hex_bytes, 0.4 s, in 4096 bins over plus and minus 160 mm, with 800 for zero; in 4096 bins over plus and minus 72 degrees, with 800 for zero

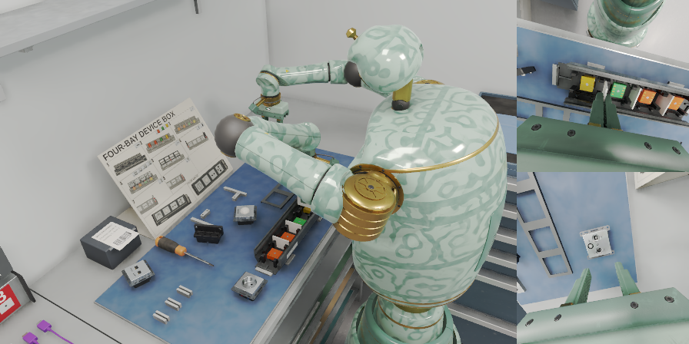R -6 787 1399, 0 100 1, -85 0 53, 44. L 76 815 1043, 0 100 0, -52 0 -85, 2. Base. Camera 904, -4 56 83, 100 8 0

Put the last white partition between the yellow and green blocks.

8008008008008008009A37F3800904800800800FFF800800800
